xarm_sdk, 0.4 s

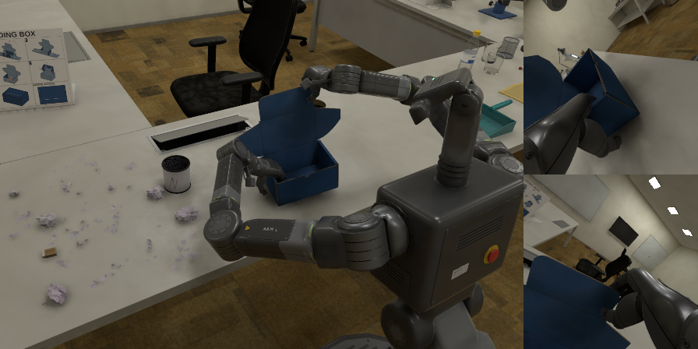R 610 -33 310, 41 -9 -91, 89 -19 42, 17, tips 15 30 124, 21 63 125, 4 63 125, -12 64 121, -28 65 109. L 556 110 24, 10 -19 -98, 20 96 -17, 29, tips 15 -25 124, 21 -69 126, 4 -69 126, -13 -69 121, -28 -71 109. Base. Camera -370 760 963, 66 -43 -61, -51 -86 6
right.set_servo_cartesian([609.9, -33.1, 309.9, 155.1, 0.0, 77.8])
right.set_gripper_position(154)
right.move_thumb(15.3, 30.5, 124.4)
right.move_index(21.2, 63.0, 125.3)
right.move_middle(4.1, 62.8, 125.5)
right.move_ring(-12.2, 64.1, 121.2)
right.move_little(-27.7, 65.1, 109.2)
left.set_servo_cartesian([555.7, 110.3, 24.0, -170.0, 7.8, 169.5])
left.set_gripper_position(255)
left.move_thumb(14.9, -24.9, 124.4)
left.move_index(21.0, -68.7, 125.5)
left.move_middle(3.9, -68.6, 125.5)
left.move_ring(-12.9, -69.2, 121.5)
left.move_little(-27.5, -71.1, 109.1)
base.move(0.0, 0.0, 0.0)

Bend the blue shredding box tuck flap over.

right.set_servo_cartesian([610.3, -32.5, 301.5, 155.1, 0.0, 77.8])
right.set_gripper_position(31)
right.move_thumb(15.4, 37.2, 124.4)
right.move_index(21.2, 54.8, 125.4)
right.move_middle(4.1, 54.5, 125.5)
right.move_ring(-12.2, 57.4, 121.2)
right.move_little(-27.6, 56.7, 109.2)
left.set_servo_cartesian([555.3, 110.4, 20.9, -170.1, 7.9, 169.5])
left.set_gripper_position(252)
left.move_thumb(14.8, -25.1, 124.3)
left.move_index(21.0, -68.9, 125.5)
left.move_middle(4.0, -69.2, 125.5)
left.move_ring(-12.8, -69.3, 121.4)
left.move_little(-27.5, -71.3, 109.1)
base.move(-0.1, 0.0, 0.0)
